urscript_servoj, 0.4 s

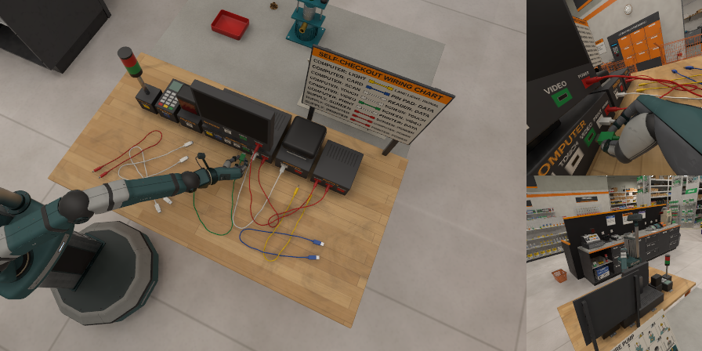R joints -50 68 55 -10 72, 583 689 892, -2 88 -48, 100 2 0, 6, tips 16 32 123, 16 60 124, 7 45 63. Torso joints 570. Base. Camera 880 264 2088, -15 31 -94, 91 43 0
servoj([-0.8784, 1.1951, 0.9532, -0.1823, 1.2530])
rq_move(240)
set_thumb([0.016, 0.032, 0.123])
set_index([0.016, 0.060, 0.124])
set_middle([0.007, 0.045, 0.063])
set_torso([0.570])
set_base([0.000, 0.000, 0.0000])

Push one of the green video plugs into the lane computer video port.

servoj([-0.8813, 1.2024, 0.9362, -0.1772, 1.2618])
rq_move(255)
set_thumb([0.018, 0.061, 0.111])
set_index([0.021, 0.032, 0.111])
set_base([0.000, 0.000, 0.0001])
